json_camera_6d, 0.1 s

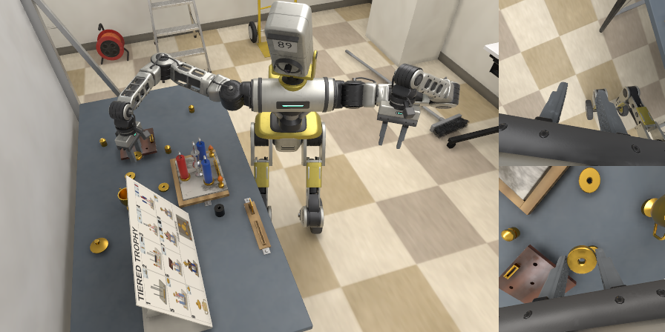R -424 -42 1406, 3 68 73, -24 71 -66, 40. L 434 -72 1158, -6 86 51, -94 -21 25, 42. Base. Camera 1106, -4 -68 -73
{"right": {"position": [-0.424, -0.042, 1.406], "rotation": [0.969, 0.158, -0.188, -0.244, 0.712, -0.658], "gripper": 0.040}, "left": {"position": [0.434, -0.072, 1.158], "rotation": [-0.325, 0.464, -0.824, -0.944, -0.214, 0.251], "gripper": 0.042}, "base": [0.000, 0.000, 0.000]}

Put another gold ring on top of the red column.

{"right": {"position": [-0.377, -0.052, 1.384], "rotation": [0.969, 0.153, -0.194, -0.244, 0.715, -0.655], "gripper": 0.030}, "left": {"position": [0.434, -0.072, 1.158], "rotation": [-0.325, 0.464, -0.824, -0.944, -0.215, 0.251], "gripper": 0.042}, "base": [0.000, 0.000, 0.000]}
